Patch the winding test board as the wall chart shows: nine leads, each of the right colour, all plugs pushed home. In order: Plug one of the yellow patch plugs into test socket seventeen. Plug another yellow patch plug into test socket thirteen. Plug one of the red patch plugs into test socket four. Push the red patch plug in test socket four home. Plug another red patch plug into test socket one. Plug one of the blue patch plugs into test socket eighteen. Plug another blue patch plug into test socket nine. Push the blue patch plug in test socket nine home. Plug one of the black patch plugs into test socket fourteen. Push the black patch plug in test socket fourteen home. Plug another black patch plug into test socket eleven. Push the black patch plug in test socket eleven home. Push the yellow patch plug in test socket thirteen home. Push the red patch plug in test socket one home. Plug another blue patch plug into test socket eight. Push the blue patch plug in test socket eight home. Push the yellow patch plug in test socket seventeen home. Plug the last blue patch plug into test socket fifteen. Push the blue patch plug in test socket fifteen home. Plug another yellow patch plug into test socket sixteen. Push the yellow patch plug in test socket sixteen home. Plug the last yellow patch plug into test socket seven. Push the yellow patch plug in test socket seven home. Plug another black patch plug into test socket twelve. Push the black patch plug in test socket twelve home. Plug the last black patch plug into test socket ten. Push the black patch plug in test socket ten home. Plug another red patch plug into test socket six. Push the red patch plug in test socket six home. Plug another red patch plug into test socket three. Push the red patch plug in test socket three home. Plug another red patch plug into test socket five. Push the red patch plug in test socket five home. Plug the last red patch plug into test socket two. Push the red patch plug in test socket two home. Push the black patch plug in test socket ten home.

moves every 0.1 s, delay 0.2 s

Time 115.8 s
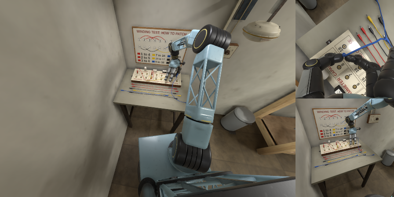C554 R574669445522593471425497434003t500484658i530626656m500510660r470626656e571548364

hold
R505502494497500497500
R509505488494500494500
R508512489494500494500
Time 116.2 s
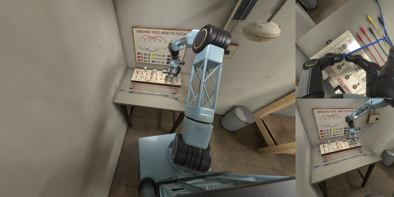C554 R576669443525592469425498434003t500484658i530626656m500510660r470626656e571548364

R504516492496500496500
R503516496
R501512499
R500509500
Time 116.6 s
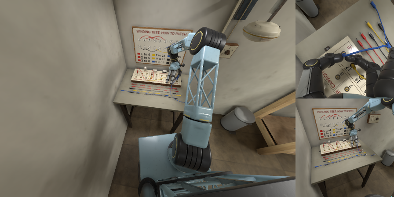C554 R578675440529589464425498434003t500484658i530626656m500510660r470626656e569552367

R499507500
R500504500
hold
hold
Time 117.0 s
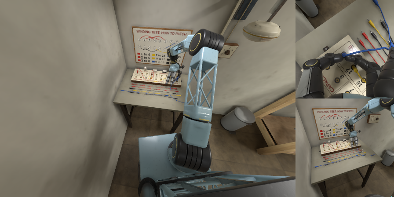C554 R578677441529589464425498434003t500484658i530626656m500510660r470626656e569553368

R500504500
R500507500
R500509500
R500509499
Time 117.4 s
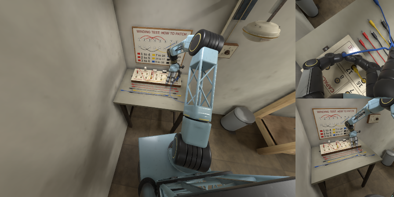C554 R578679441529589464425498434003t500484658i530626656m500510660r470626656e569554369

R500510499
R500511500
R500509500
R500507499
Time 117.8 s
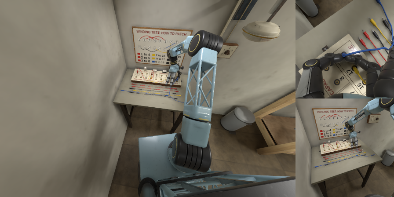C554 R578680441529589464425498434003t500484658i530626656m500510659r470626656e569555369

hold
hold
R500506499
R500508499
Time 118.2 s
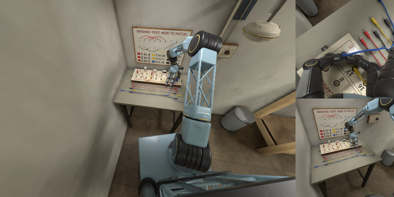C554 R577681441529589464425498434003t500484658i530626656m500510660r470626656e569555370

hold
hold
hold
hold
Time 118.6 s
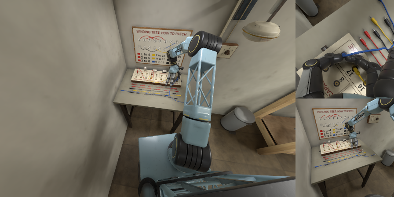C554 R577682441529589465425498434004t500484658i530626656m500510659r470626656e569556370

R500504499t500499500i500499501m500506501r500499500
R500502499t500494500m500511501
Rt500491501m500515501r500501499
R500501500t500491501m500509501r500503497
Rt500492501
